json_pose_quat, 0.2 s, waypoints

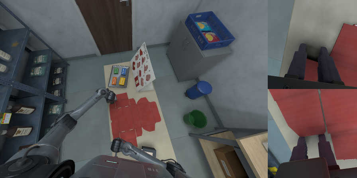R 32 125 17, -15 11 -98, 28 -95 -15, 24. L 398 263 18, 4 18 -98, 43 -89 -14, 24. Base. Head 9 69. Camera 215 8 918, 36 5 -93, 15 -99 0
{"right": {"position": [0.032, 0.125, 0.017], "rotation": [0.067, -0.985, -0.147, 0.066], "gripper": 0.024}, "left": {"position": [0.398, 0.263, 0.018], "rotation": [0.083, -0.971, -0.219, -0.038], "gripper": 0.024}, "base": [0.000, 0.000, 0.000], "head": [0.150, 1.200]}

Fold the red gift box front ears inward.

{"right": {"position": [0.036, 0.124, 0.018], "rotation": [0.109, -0.977, -0.171, 0.072]}, "left": {"position": [0.395, 0.260, 0.018], "rotation": [0.126, -0.973, -0.190, -0.031]}, "head": [0.149, 1.200]}
